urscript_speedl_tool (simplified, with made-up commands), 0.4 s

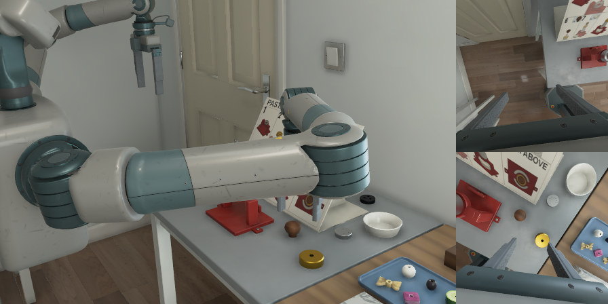R 144 531 1021, 0 100 0, 81 0 -59, 82. L -265 331 1525, 0 100 0, 54 0 -84, 128. Base. Camera 651, -1 35 94, 100 4 0

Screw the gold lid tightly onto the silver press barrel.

right: speedl(in_tool([-0.029, 0.075, 0.133, 0.00, 0.00, -0.29]), a=5)
right: rq_move(91)
left: speedl(in_tool([0.000, 0.002, -0.001, 0.00, 0.00, 0.00]), a=5)
left: rq_move(0)
set_base([0.000, 0.000, 0.000])
